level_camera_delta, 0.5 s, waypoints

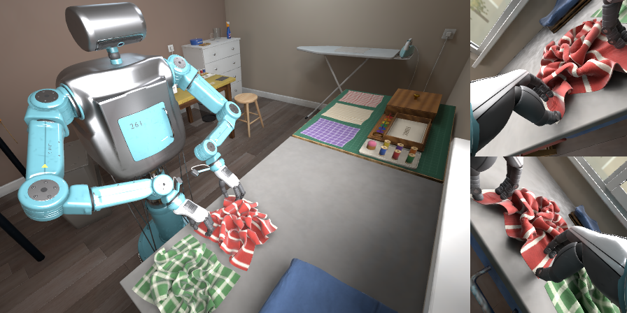R -166 665 500, 2 100 -1, 93 -2 -37, 35, tips 15 22 124, 21 72 126, 4 72 126. L -61 665 649, 2 100 -2, -87 2 50, 35, tips 15 -22 124, 21 -72 126, 4 -72 125. Base. Camera 1461, -4 58 81, 100 7 0

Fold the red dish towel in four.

R499502500500500500488t501511498i500490498m500495498 L500503500500500500465t502479495i500515496m500509498 B500500500
